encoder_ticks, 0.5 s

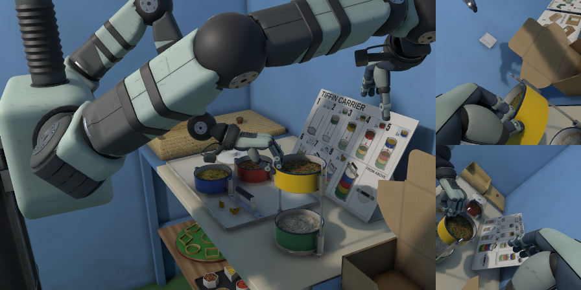R joints 133 34 39 55 20 -73 -91, 598 -246 420, 6 16 -99, 31 94 17, 81, tips 13 -10 103, 18 89 104, 3 90 105, -11 90 102. L joints 136 -10 21 123 -3 53 -14, 512 -14 213, 44 -21 -87, -76 43 -49, 0, tips 15 -35 104, 17 -46 105, 5 -43 105, -11 -42 101. Torso joints 777. Base. Camera 82 -872 654, 30 88 -36, 94 -34 -6
3559,2432,2492,2677,2276,1221,1008,81,13,-10,103,18,89,104,3,90,105,-11,90,102,3594,1936,2290,3443,2010,2650,1890,0,15,-35,104,17,-46,105,5,-43,105,-11,-42,101,777,0,0,2048

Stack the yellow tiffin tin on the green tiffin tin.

3561,2432,2491,2678,2277,1221,1008,81,13,-10,103,18,89,104,3,90,105,-11,90,102,3404,1939,2246,3367,1915,2746,1752,0,11,-71,79,15,-19,88,5,-37,102,-9,-35,97,776,0,0,2048
